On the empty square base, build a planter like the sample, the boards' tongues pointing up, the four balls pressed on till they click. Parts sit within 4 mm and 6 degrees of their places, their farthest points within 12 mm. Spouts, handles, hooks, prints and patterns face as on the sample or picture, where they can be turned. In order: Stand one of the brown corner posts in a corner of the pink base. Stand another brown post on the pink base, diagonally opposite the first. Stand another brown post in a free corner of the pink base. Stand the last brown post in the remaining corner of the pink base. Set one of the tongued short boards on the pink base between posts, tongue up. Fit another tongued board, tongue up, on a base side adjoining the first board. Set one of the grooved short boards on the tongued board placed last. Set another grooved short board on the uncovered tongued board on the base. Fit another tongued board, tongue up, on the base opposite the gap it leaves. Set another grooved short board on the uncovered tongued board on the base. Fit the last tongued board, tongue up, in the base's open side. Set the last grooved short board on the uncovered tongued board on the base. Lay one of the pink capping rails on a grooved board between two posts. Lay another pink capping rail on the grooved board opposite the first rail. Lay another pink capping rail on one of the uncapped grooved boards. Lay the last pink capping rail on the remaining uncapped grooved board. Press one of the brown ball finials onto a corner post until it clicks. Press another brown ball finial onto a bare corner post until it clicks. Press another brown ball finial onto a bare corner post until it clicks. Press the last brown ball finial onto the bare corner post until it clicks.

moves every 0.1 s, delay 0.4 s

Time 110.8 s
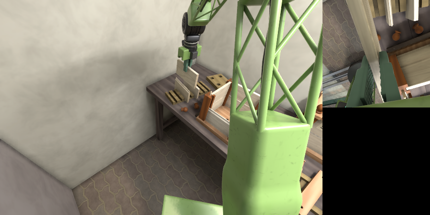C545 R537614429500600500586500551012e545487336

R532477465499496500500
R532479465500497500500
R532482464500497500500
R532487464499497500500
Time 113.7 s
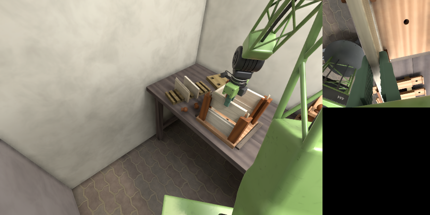C545 R581633379500600500577501564012e567476313

hold
R500502500
hold
R500502500500500500519
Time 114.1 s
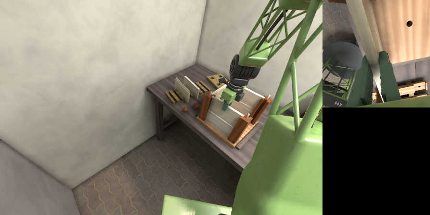C545 R581640379500600500577501564012e568479319

hold
hold
R500500499
hold
R500500500
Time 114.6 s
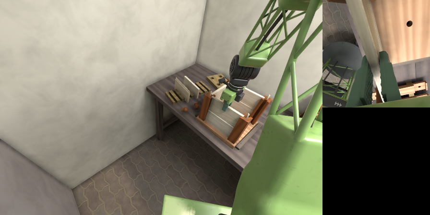C545 R581640380500600500577500564016e568479320

hold
hold
R500493500
R500484500
R499470501
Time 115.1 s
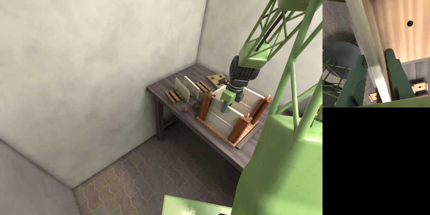C545 R581641379500600500577500564031e569479320

R497461505
R491460517500501500500
R484467530500502500500
R478480541500503500500
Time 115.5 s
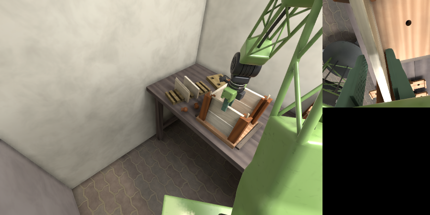C545 R581636379500600500577500564031e568478317

R475492545500504500500
R473503548500504500500
R473508548500504500500
R474511547500504500500
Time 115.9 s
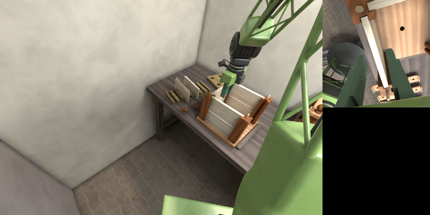C545 R576620389500600500578500562031e564474308

R474514548501503501500
R474516547501503501500
R474517547501504500500
R474519547500504500500
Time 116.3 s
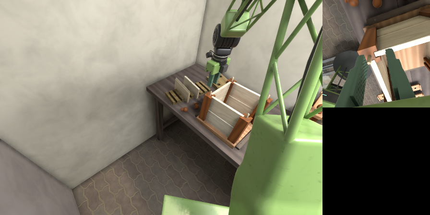C545 R564621409500600499582500557031e559479322

R474520547500504500500
R475522546501504500500
R475523545501503500500
R476525544501503500500
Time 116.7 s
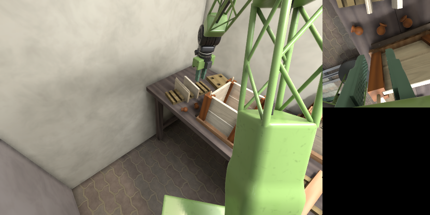C545 R553628429500600499585500553031e554488339

R477529543501503500500
R480532536501503501500
R485533528501502501500
R491527517
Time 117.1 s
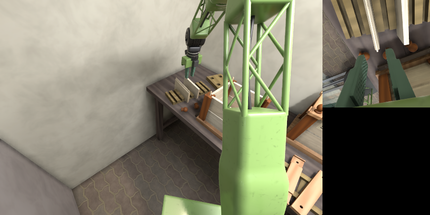C545 R542637449500600499588500548031e548500357

R496519507500501500500
R499508502
hold
hold
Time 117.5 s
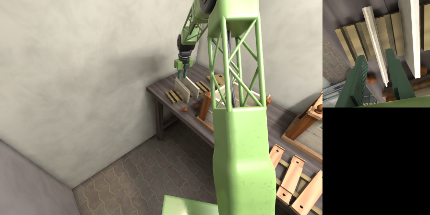C545 R534651463500600500589500545031e543514372

hold
R501507500
R500515500
R500525500
R500529500
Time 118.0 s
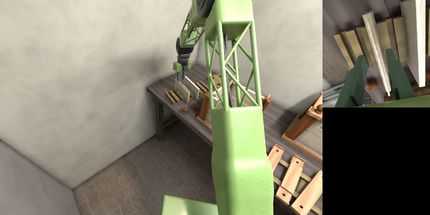C545 R533654464500600500590500544031e542517375

R500526500
R500519500
R500509499
hold
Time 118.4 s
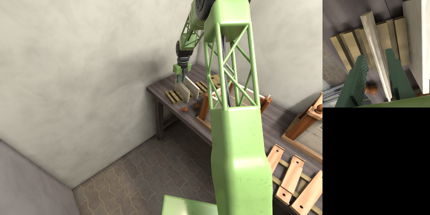C545 R533660464500600500590500544031e542520378

hold
R500499500500500500469
hold
hold
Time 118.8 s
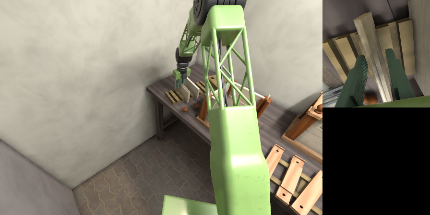C545 R533669464500600500590500544031e541525382

hold
hold
hold
hold
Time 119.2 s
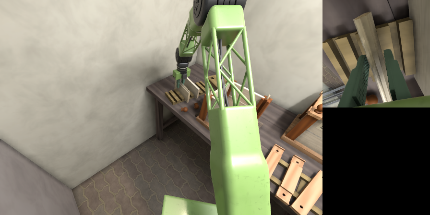C545 R533669464500600500590500544020e541524382

hold
R500494500
R500486500
R500472500
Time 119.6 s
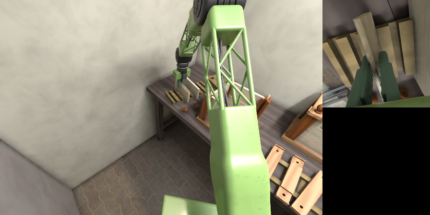C545 R533669464500600500590500544012e541524382

R500460500
R500451500
R500448500
R502447498
